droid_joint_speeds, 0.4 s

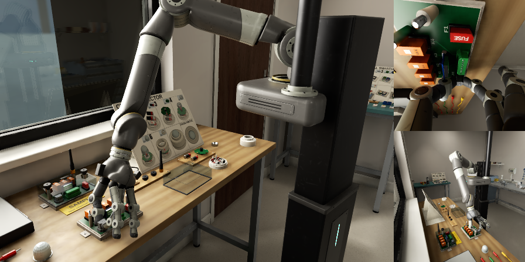R joints -40 68 29 100 -50 2 -95, 237 591 44, -18 45 -87, -97 -24 8, 7, tips 0 -16 174, 30 95 176, 0 15 178, -30 94 176. Torso joints 963. Base. Camera -462 858 550, 71 -62 -32, -66 -75 1

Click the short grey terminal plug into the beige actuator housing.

[-0.02, 0.02, -0.01, -0.02, 0.00, 0.00, 0.00, 1.00, 0.000, 0.000, 0.000, 0.000, 0.000, 0.000, 0.000, 0.000, 0.000, 0.000, 0.000, 0.000, -0.001, 0.000, 0.000, 0.000]
